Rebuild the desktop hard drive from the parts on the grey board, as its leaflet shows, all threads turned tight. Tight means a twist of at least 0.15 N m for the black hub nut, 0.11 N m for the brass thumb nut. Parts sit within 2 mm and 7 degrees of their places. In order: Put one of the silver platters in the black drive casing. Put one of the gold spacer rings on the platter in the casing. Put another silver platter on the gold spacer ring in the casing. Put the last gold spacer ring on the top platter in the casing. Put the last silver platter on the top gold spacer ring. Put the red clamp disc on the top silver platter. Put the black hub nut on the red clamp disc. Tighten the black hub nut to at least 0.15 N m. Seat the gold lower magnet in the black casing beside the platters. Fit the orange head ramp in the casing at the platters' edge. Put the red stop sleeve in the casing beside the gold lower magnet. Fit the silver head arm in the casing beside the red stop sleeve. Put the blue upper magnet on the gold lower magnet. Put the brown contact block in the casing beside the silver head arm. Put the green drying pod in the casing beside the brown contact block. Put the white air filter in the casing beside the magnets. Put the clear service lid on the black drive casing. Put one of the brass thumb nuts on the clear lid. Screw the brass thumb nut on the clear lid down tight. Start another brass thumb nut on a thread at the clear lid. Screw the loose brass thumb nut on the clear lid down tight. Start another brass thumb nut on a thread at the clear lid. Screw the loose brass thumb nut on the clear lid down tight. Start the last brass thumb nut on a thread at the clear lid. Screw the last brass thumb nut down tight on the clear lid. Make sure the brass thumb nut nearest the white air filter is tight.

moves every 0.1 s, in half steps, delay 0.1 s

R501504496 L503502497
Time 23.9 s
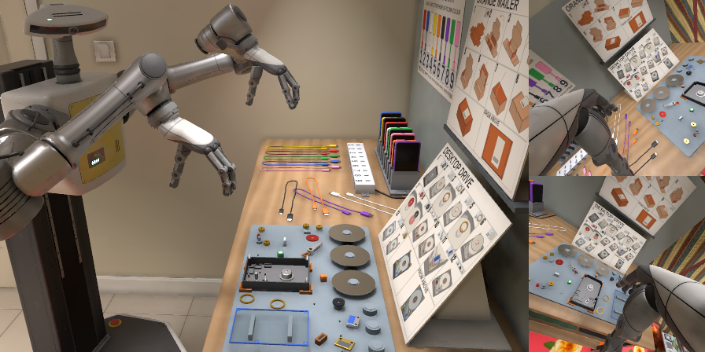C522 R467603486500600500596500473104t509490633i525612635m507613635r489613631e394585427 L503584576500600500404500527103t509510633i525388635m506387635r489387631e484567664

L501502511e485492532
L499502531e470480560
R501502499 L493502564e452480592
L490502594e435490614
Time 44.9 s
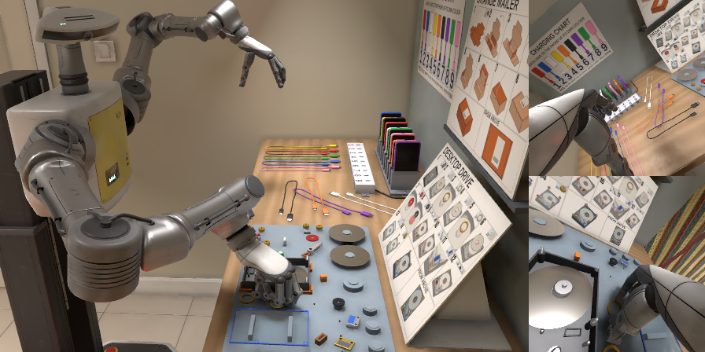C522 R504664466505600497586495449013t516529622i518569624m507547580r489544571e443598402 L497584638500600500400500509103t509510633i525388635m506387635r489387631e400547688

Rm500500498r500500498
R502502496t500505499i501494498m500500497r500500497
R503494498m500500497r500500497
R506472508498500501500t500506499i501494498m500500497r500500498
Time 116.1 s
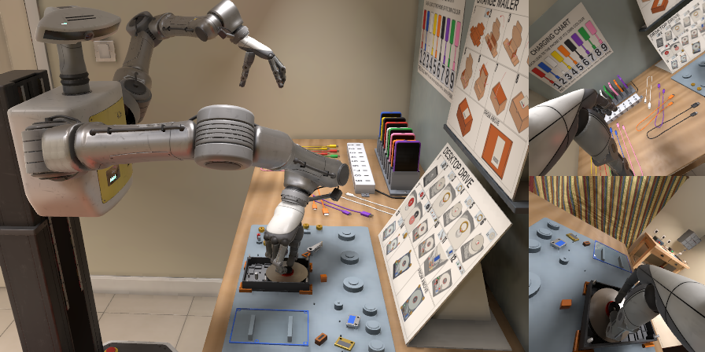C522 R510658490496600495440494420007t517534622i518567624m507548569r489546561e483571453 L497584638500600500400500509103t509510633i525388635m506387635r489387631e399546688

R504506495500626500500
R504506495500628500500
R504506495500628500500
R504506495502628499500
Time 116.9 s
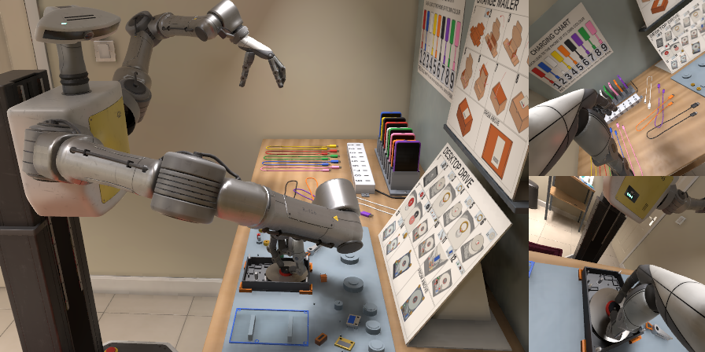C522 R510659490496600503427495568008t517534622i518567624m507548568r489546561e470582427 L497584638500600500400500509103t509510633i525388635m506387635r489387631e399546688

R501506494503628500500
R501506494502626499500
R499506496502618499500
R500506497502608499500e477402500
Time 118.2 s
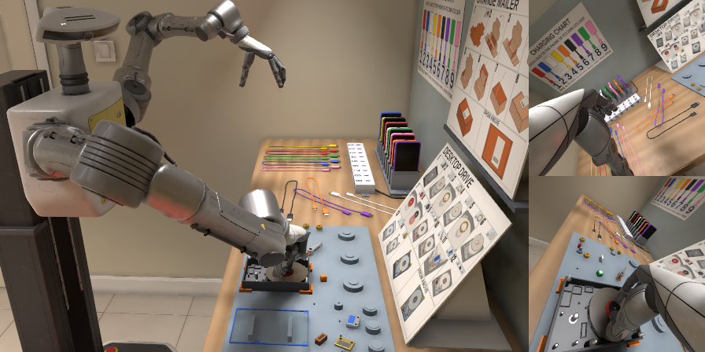C522 R510659489503600505556494583007t517534622i518567624m507548568r489546561e450565409 L497584638500600500400500509103t509510633i525388635m506387635r489387631e399546688

R502504499500462500500t500499500i500501500r500499500
R503506498500424500500r500499500
R506506495501398502500t500499500i500502500
R506506498501384502500i500502500
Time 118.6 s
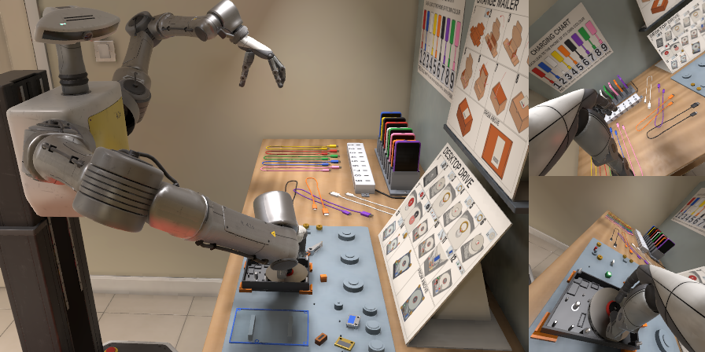C522 R510659489502600505533495594008t517533622i518568624m507548568r489546561e450574407 L496584638500600500400500509103t509510633i525388635m506387635r489387631e399546688

R504504499501376502500t500498500e583532570
R504504502501374502500t500499500 Le480494497
R504502502498374501500e592506603
R503504500498372501500i500501500m500499505r500499504 Le483504498
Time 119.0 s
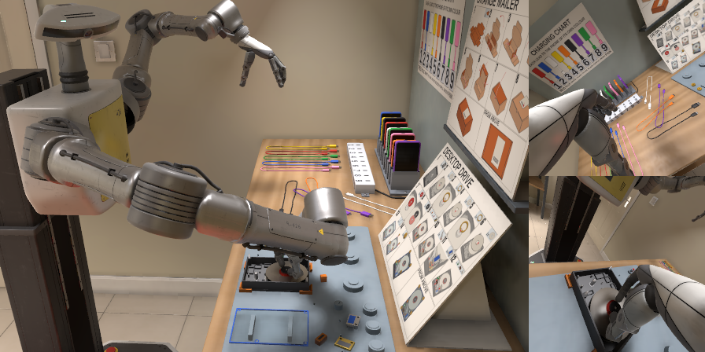C522 R510659489497600506442493582011t517532622i518570624m507548568r489546561e463583418 L497584638500600500400500509103t509510633i525388635m506387635r489387631e399545688

R504500502498372501500
R503504500496372501500m500500506r500499506e565478614
R503500500496372501500m500500505r500499505 Le482494496
R503500500496372501500m500500505r500499505
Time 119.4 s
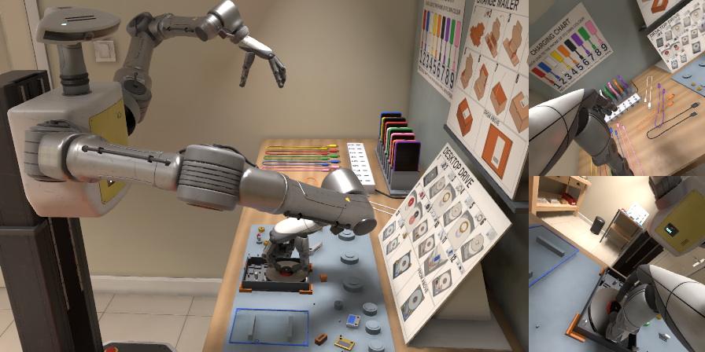C522 R510659489494600502400494506011t517532622i518571624m507547574r489544566e478583438 L497584638500600500400500509103t509510633i525388635m506387635r489387631e399547688

R501500502497372500500t500499500
R502504499497372500500m499500502
R500502497497374500500m499500502r500500501
R502502499497374500500r500500501
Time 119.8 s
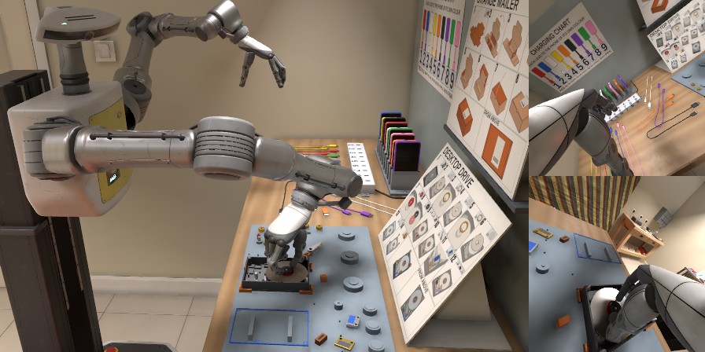C522 R510659490495600497433494426012t517531622i518571624m507547578r489543570e483575451 L497584638500600500400500509103t509510633i525388635m506387635r489387631e399547688

R502500499499372498500r500500501
R502500499499372498500r500500501e488434504
R500500497499374498500m500500501
R500500497500374500500
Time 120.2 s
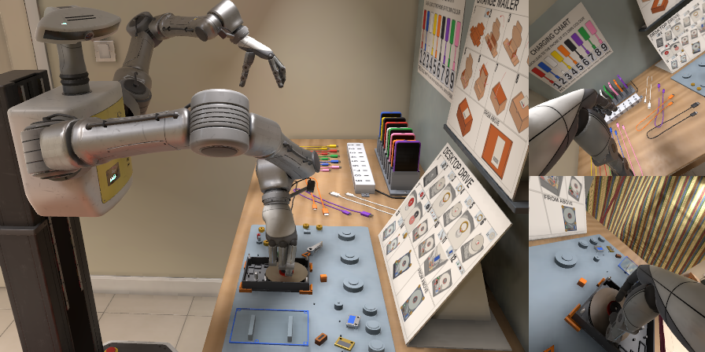C522 R510659490500600494505494400012t516531622i518571624m506547579r489543571e481564452 L497584638500600500400500509103t509510633i525388635m506387635r489387631e399547688

R500502497500374500500
R502502496502374499500e456450441
R502502496502372499500
R500500497503372500500
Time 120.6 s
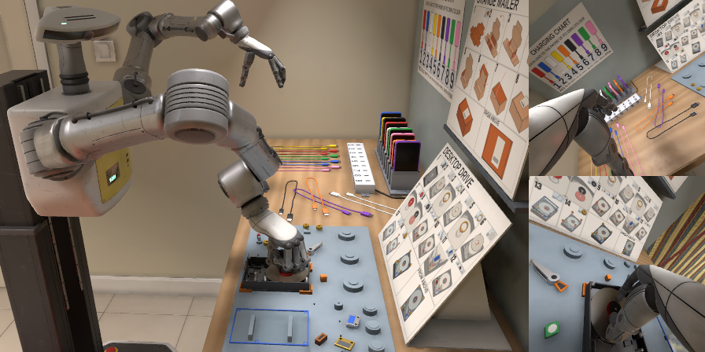C522 R510659489504600496581494441012t516531622i518571624m506547580r489543571e474554442 L497584638500600500400500509103t509510633i525388635m506387635r489387631e399547688

R498502497502398499500
R499500496502446499500
hold
hold
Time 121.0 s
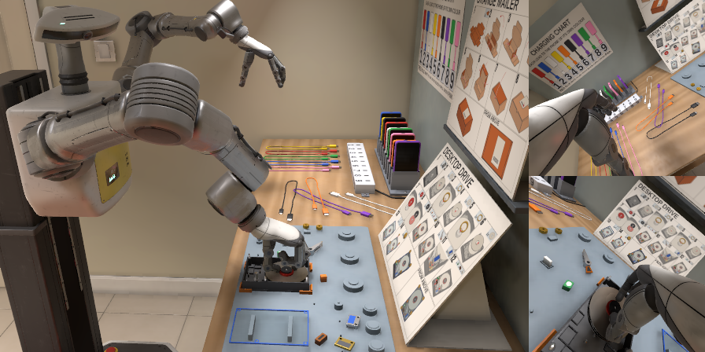C522 R510659489506600499600494506012t516531622i518571624m506547580r489543571e463549429 L496584638500600500400500509103t509510633i525388635m506387635r489387631e399546688

hold
hold
Rt500501500i500498500
R503504498t501504500i500495500
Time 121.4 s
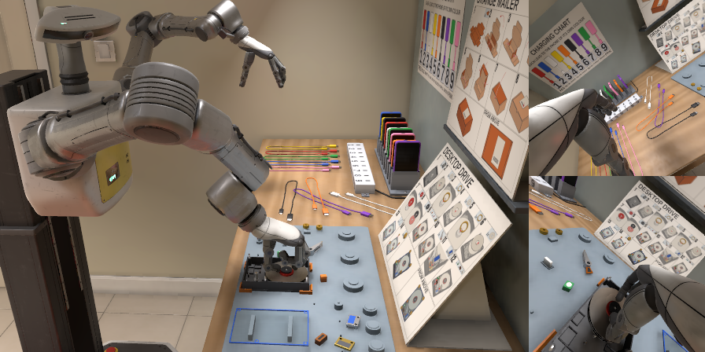C522 R510659489506600500600494505012t516531622i518571624m506547580r489543571e463549428 L497584638500600500400500509103t509510633i525388635m506387635r489387631e399546688

hold
Rt500504500i500495500
Rt500501500i500499499
Rt500503499i501496498m500500499r500500499
R503504498500508500500t500505499i501495498m500500497r500500497e510496517
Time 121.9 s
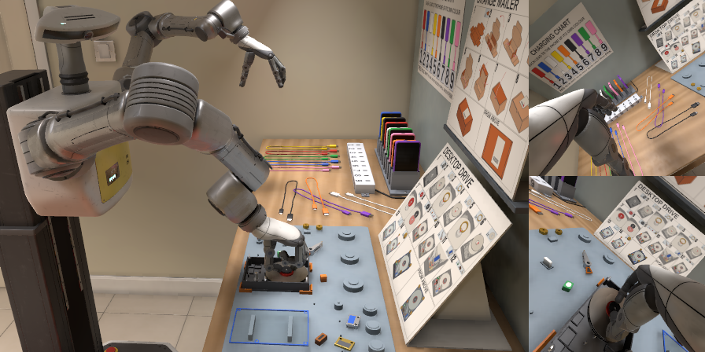C522 R510659489506600500600494505008t517533622i518568624m506547580r489543571e463549428 L497584638500600500400500509103t509510633i525388635m506387635r489387631e399546688

R503504498500550500500t500505499m500500496e535506544
R503504500500596500500t500505499r500500497
R503506500500620500500m500500497r500500497e572532596
R504506502500626500500m500500497
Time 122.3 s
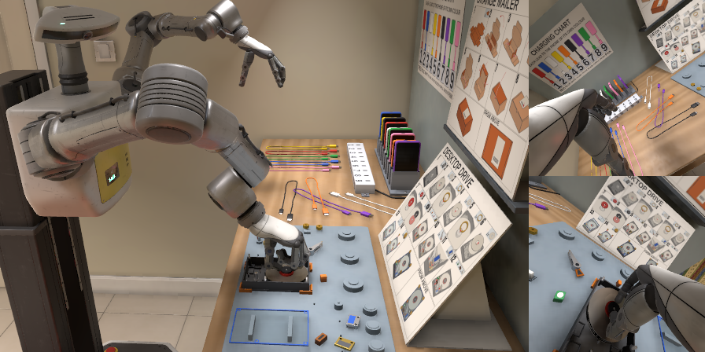C522 R510659489506600499596494473007t517533622i519566624m507547576r489543568e468551434 L496584638500600500400500509103t509510633i525388635m506387635r489387631e399546688

R503506500498628501500t501506498m500500497r500501497
R503508500498628501500t501507498i501496498m500500497
R504508499498626501500t501508498i501495498m500500497r500501497e540552563
R504508499498628501500t501508498i501494497e531550552
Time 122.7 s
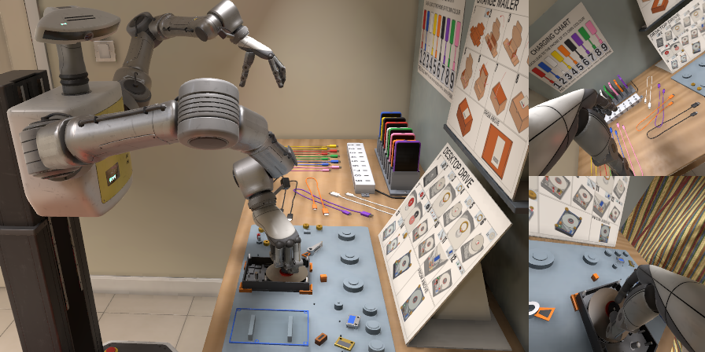C522 R510659489502600495539495408008t517533622i519566624m507547573r489544565e479560448 L497584639500600500400500509103t509510633i525388635m506387635r489387631e400547688

R504506499498628501500t501508498m500501497r500501497e524554535
R505508496498626501500
R505508496500626500500e509538508
R504506495500628500500t501508498i501493497m500501499r500501499e501532492
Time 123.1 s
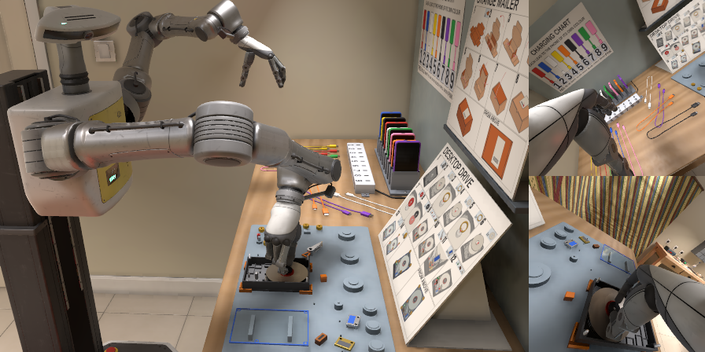C522 R510659490497600495453494412008t517533622i518567624m507548569r489545561e483571453 L497584639500600500400500509103t509510633i525388635m506387635r489387631e399547688

R504506495500626500500
R504508495500628500500
R502508493500628500500
R502508493502628499500
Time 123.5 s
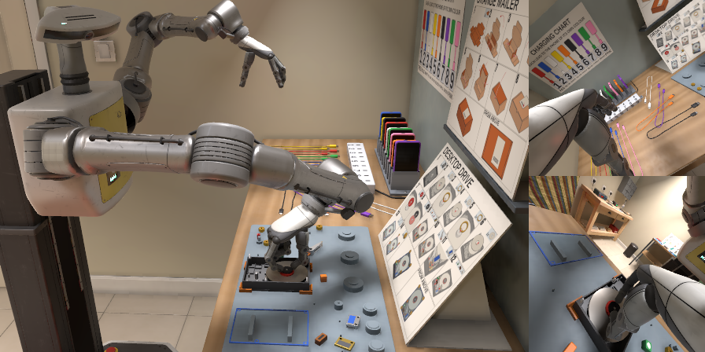C522 R510659490494600498402494481008t517533622i518567624m507549568r489546561e481578447 L497584638500600500400500509103t509510633i525388635m506387635r489387631e399546688

R502508493503626500500
R502508493503626500500
R500508493501628502500
R500508493501628502500
